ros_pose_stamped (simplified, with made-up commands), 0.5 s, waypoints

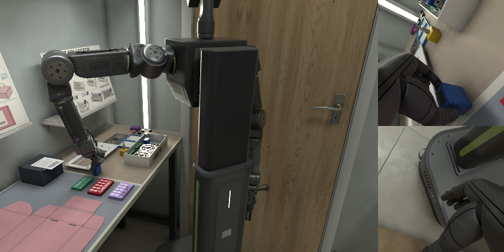R 0 -290 474, 29 -49 -82, -41 71 -57, 81, tips 13 -10 103, 18 89 104, 3 90 105, -11 90 102, -24 88 86. L 228 415 797, 28 16 -95, -69 72 -8, 18, tips 12 -17 104, 12 -60 105, 5 -36 54, -8 -34 49, -18 -33 45. Base. Camera -882 588 1400, 81 -46 -36, -48 -88 2
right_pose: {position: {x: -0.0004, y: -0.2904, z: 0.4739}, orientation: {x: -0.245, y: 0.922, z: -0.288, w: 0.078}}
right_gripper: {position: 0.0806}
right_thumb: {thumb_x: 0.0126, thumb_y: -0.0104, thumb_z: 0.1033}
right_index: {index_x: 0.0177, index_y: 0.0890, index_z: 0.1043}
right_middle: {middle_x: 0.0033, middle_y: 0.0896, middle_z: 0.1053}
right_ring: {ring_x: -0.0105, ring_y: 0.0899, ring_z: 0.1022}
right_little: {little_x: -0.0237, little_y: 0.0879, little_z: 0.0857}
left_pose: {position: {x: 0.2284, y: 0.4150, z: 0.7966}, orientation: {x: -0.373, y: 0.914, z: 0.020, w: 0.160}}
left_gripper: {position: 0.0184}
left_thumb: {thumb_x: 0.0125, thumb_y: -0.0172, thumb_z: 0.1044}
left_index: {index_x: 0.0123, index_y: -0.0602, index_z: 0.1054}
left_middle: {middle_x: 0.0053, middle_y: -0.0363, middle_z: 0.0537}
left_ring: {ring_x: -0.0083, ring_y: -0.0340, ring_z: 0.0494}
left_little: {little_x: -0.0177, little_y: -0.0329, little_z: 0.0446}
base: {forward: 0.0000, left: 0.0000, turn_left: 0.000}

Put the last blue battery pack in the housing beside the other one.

right_pose: {position: {x: 0.0000, y: -0.2908, z: 0.4737}, orientation: {x: -0.245, y: 0.923, z: -0.286, w: 0.080}}
right_thumb: {thumb_x: 0.0125, thumb_y: -0.0103, thumb_z: 0.1033}
left_pose: {position: {x: 0.2271, y: 0.4098, z: 0.8072}, orientation: {x: -0.373, y: 0.913, z: 0.022, w: 0.163}}
left_gripper: {position: 0.0038}
left_thumb: {thumb_x: 0.0138, thumb_y: -0.0364, thumb_z: 0.0995}
left_index: {index_x: 0.0149, index_y: -0.0413, index_z: 0.1004}
left_middle: {middle_x: 0.0053, middle_y: -0.0373, middle_z: 0.0530}
left_ring: {ring_x: -0.0083, ring_y: -0.0350, ring_z: 0.0477}
left_little: {little_x: -0.0180, little_y: -0.0348, little_z: 0.0429}
